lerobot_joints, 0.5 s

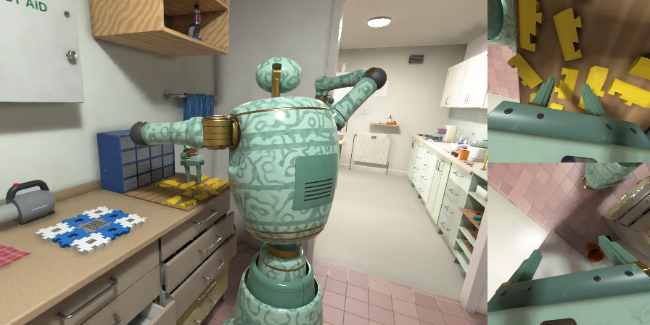R joints 35 137 -19 114 164 -99 33, 326 -467 328, 0 0 -100, 0 100 0, 110. L joints 96 41 -95 102 120 -99 34, 489 178 57, -11 -6 -99, 83 54 -12, 52. Torso joints 235. Base. Camera -662 593 445, 83 -50 -24, -51 -86 4
{"right_j1.pos": 35.3, "right_j2.pos": 137.3, "right_j3.pos": -19.5, "right_j4.pos": 114.0, "right_j5.pos": 163.7, "right_j6.pos": -99.0, "right_j7.pos": 33.4, "right_grip.pos": 100, "left_j1.pos": 95.9, "left_j2.pos": 41.5, "left_j3.pos": -94.9, "left_j4.pos": 102.2, "left_j5.pos": 120.3, "left_j6.pos": -98.5, "left_j7.pos": 33.8, "left_grip.pos": 47, "t1.pos": 235.3, "forward.pos": 0.0, "left.pos": 0.0, "turn_left.pos": 0.0}

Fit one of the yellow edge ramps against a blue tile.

{"right_j1.pos": 35.3, "right_j2.pos": 137.3, "right_j3.pos": -19.5, "right_j4.pos": 113.9, "right_j5.pos": 163.8, "right_j6.pos": -99.0, "right_j7.pos": 33.3, "right_grip.pos": 100, "left_j1.pos": 95.1, "left_j2.pos": 35.7, "left_j3.pos": -94.8, "left_j4.pos": 97.3, "left_j5.pos": 119.3, "left_j6.pos": -97.4, "left_j7.pos": 35.6, "left_grip.pos": 47, "t1.pos": 235.3, "forward.pos": 0.0, "left.pos": 0.1, "turn_left.pos": 0.0}
